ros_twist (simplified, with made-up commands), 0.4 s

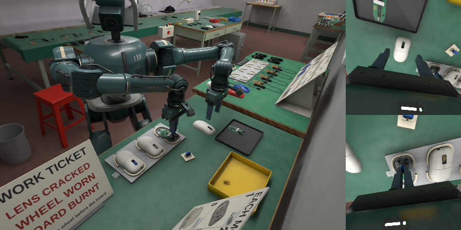R 361 127 66, 0 -1 -100, 41 -91 1, 6. L 372 319 105, 0 0 -100, 41 -91 0, 70. Base. Camera 931 -212 601, -71 41 -57, 46 89 7

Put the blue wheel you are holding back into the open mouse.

right_twist: {linear: {x: 0.000, y: 0.000, z: -0.007}, angular: {x: 0.00, y: 0.00, z: 0.00}}
right_gripper: {position: 0.006}
left_twist: {linear: {x: 0.000, y: 0.000, z: 0.000}, angular: {x: 0.00, y: 0.00, z: 0.00}}
left_gripper: {position: 0.070}
cmd_vel: {linear: {x: 0.000, y: 0.000}, angular: {z: 0.000}}
